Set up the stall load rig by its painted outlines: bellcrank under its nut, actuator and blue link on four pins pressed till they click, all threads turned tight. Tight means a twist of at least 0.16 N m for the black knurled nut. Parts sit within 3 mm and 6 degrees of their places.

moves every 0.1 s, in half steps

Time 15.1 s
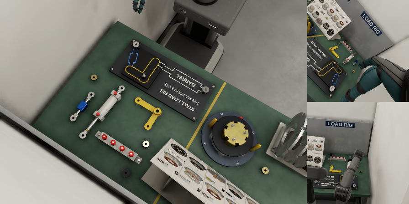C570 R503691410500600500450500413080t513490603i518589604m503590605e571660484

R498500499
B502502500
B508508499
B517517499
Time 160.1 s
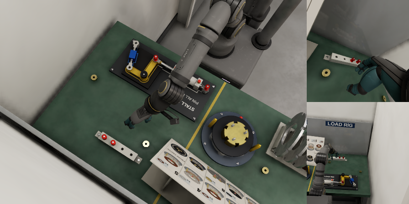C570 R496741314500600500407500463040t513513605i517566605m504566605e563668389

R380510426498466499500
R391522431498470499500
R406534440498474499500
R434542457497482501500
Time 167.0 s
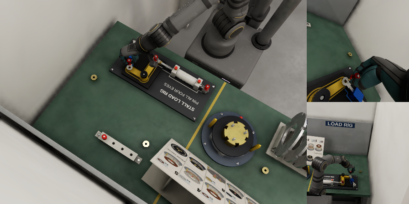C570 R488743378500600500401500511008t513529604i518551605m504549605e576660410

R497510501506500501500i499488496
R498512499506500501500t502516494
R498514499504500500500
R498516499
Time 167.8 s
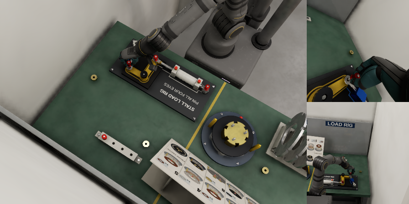C570 R488748378499600504401499511007t513529604i517551606m504549605e573661409

R498512499
R498510499
R498510499
R500512500
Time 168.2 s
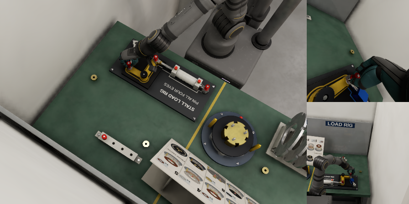C570 R487749378499600504401499511007t513530604i517551606m503549605e572661408

R500512500
hold
hold
hold
R500508500
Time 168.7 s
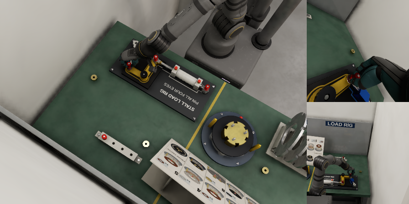C570 R487750378499600504401499511007t513530604i517551606m503549605e572661408

R500514500
R498518499
R498522499
R500524500t501515495i499487495
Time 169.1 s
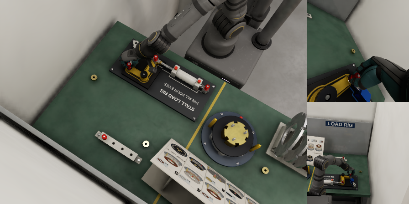C570 R487752378499600503401499511007t513529604i517551606m503548605e571661407

R500524500
hold
Rt501516494i500489496
R499510502
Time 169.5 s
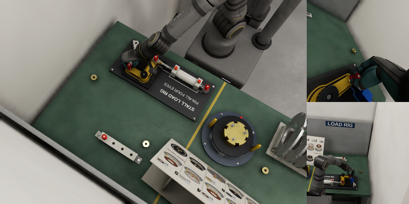C570 R487753378499600503401498511007t513529604i517550605m503548605e570661407

R499504502
R499498502
R499494502
hold
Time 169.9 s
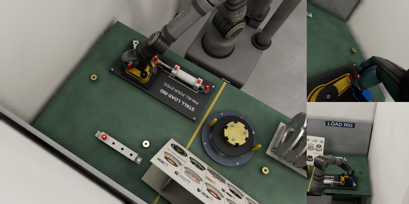C570 R488752378500600504401499511008t513529604i518551605m504549605e571661407

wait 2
R498498499t501512496i500491497m500496498
Rt500504499i500497499m500499499
R498500499t500499500i500501500m500501500
Rt500499500i499502500m500502500
Rt500499500m500503500
R500496500t500498500i500502500m500503500
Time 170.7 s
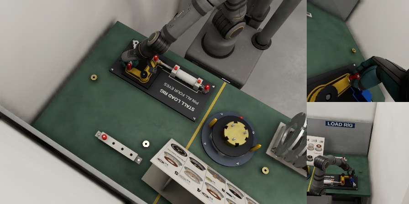C570 R487752378499600504401499511012t513527605i518553605m503550605e571661407

R500478500t500495500i500505500m500507500
R498458495500498500500t500489500i500510500m500511500
R489444466500490500500t500488500i500511500m500513500
R480442434500482500500m500509500
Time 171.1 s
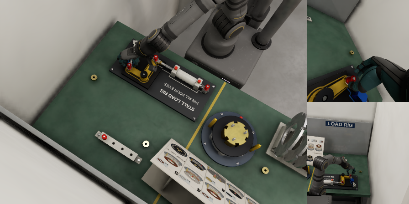C570 R487746377499600504401499510031t513517605i518562606m503561605e573661409

R471456399498472499500
R466474381498468499500
R465490374498464499500
R463498373498464499500
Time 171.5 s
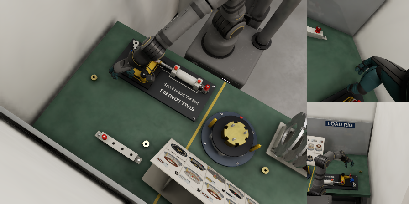C570 R482741358499600503400500492039t513513605i518565606m503566605e567663403

R463500373498464499500e433532459
R464500372497464501500
R463500373496464500500
R464502372496464500500
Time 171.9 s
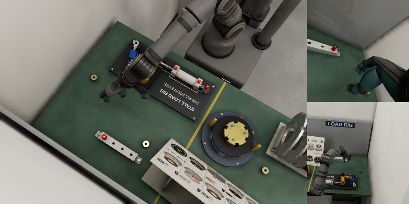C570 R475740336499600502404500471040t513513605i518566606m503566605e555669396

R461506373496466498500
R462512375498466499500
R465522388498468499500
R473532404497472501500
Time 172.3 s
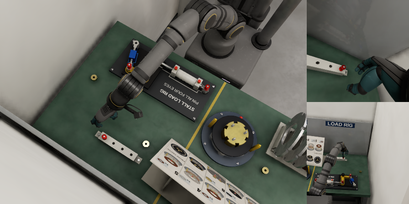C570 R469742315500600501412501452040t513513605i518566606m503566605e543682386

R481540436497482501500
R489540462497490501500
R494528484
R496514494499498502500
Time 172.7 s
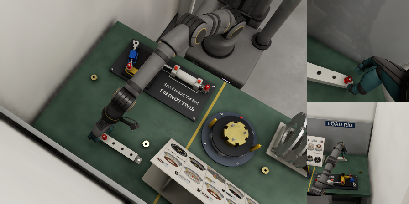C570 R467749306500600500416500445040t513513605i518566606m503566605e539691381

R498504499
hold
hold
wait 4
R499512502t500506500i500494500m500495500
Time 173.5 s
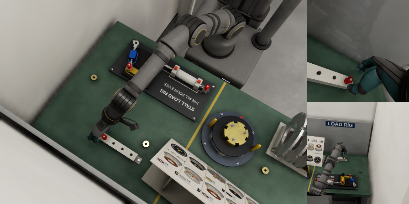C570 R466749306499600500417500445040t513513605i518566606m503566605e539691380

R501526503499500497500
R501536503t500506500i500494500m500495500
R500536500t500505500i500494500m500495500
R500528500t500504500i500494500m500495500
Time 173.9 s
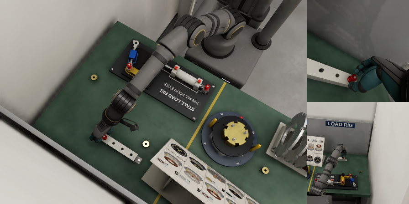C570 R467754306501600500417500445026t513520605i518558606m503560605e538692380

R500520500t500505500i500494500m500495500
Rt500505500i500494500m500495500
Rt500505500i500494500m500495500
Rt500505500i500494500m500495500
